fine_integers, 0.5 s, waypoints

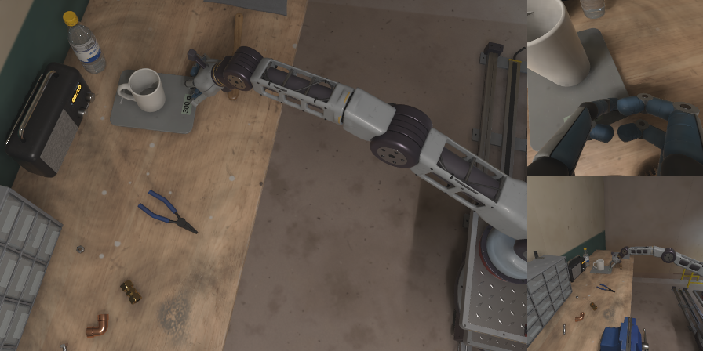R 1229 -224 40, 63 -15 -76, -23 -97 0, 0, tips -1 0 147, 18 11 108, -18 11 108, -18 -11 108. Base. Camera 906 406 1247, 6 -33 -94, -97 -23 2
122891,-22408,4021,28550,-3385,10529,0,-51,2,14698,1842,1117,10845,-1842,1114,10849,-1842,-1077,10840,0,0,0

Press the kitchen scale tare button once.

117490,-21163,10724,28340,-3357,10985,0,23,-2,14658,1842,1101,10828,-1842,1171,10827,-1842,-1089,10833,3,6,1
